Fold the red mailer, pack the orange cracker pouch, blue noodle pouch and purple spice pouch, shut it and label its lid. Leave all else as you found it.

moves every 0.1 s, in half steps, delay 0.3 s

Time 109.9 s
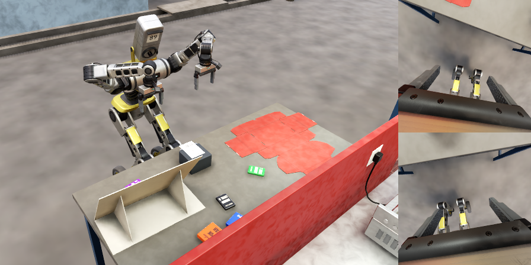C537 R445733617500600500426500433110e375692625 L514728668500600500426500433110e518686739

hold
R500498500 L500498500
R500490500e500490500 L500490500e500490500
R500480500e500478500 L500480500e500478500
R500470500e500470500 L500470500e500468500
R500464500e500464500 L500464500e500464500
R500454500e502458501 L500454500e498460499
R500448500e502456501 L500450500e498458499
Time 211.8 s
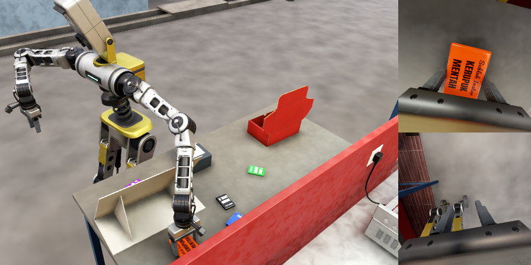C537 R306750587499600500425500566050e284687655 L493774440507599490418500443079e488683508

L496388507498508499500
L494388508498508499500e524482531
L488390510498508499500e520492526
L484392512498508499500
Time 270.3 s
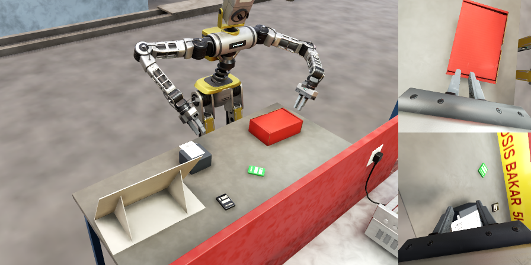C537 R507751588560571462543432441053e434674653 L642748644464590477447500585019e668696728

R406502482493494487500e499566549
R430502487494496490500e502542526
R471500496e502516510
R496500500
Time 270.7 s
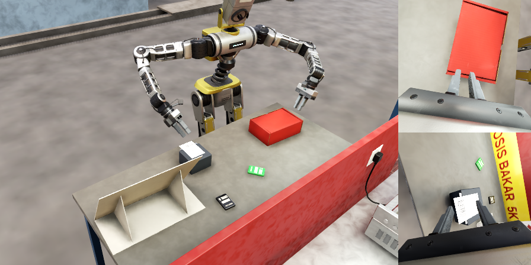C537 R489751584567563461539426446053e431684666 L642748644464590477447500585019e668696728

hold
hold
hold
hold
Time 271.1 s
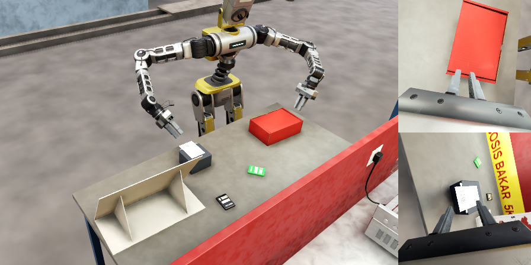C537 R482752583570560461537423448053e431690669 L642748644464591477447500585019e668695728

R499498502
hold
R497500501
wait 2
R519518490
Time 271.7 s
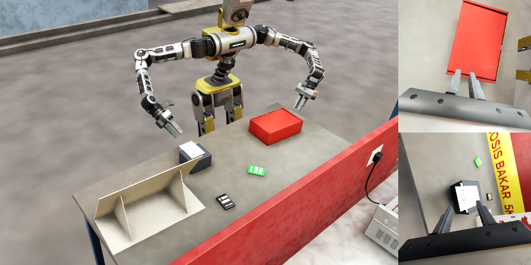C537 R482751583569560461537423448053e431690670 L642748644464591477447500585019e668695728

R537536481
R540538480
R531530485500502500500e509520475
R522520489e508520486
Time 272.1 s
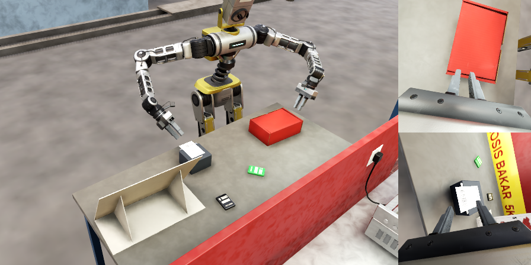C537 R485754582570560461537423448053e431690668 L642747644464591477447500585019e668695728

R515512492
R507506495
R503502499
hold
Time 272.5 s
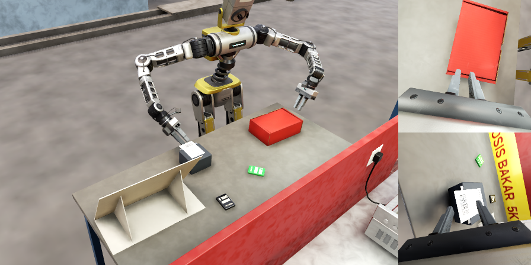C537 R491760579569560461537423447053e433694662 L642747644464591477447500585019e668695728

R499500502500500500472
hold
hold
hold
